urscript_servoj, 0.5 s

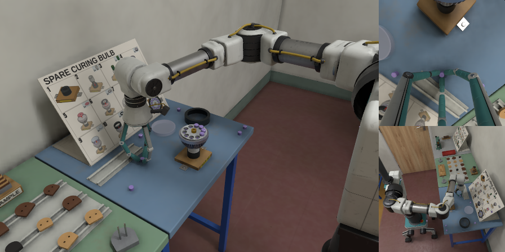R joints 91 20 -93 92 85 -85 -30, 622 8 17, 0 0 -100, -23 97 0, 12, tips 0 -12 199, 11 7 200, -10 6 199. Torso joints 284. Base. Camera 100 528 644, 45 -69 -57, -83 -55 0
servoj([1.5840, 0.3437, -1.6266, 1.6129, 1.4879, -1.4886, -0.5255])
rq_move(238)
set_thumb([0.000, -0.012, 0.199])
set_index([0.011, 0.007, 0.200])
set_middle([-0.010, 0.006, 0.199])
set_torso([0.284])
set_base([0.000, 0.000, 0.0000])

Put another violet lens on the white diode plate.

servoj([1.6956, 0.5205, -1.5515, 1.8373, 1.6256, -1.5865, -0.4726])
rq_move(255)
set_thumb([0.000, -0.009, 0.198])
set_index([0.006, 0.003, 0.199])
set_middle([-0.007, 0.004, 0.198])
set_base([0.000, 0.000, 0.0002])
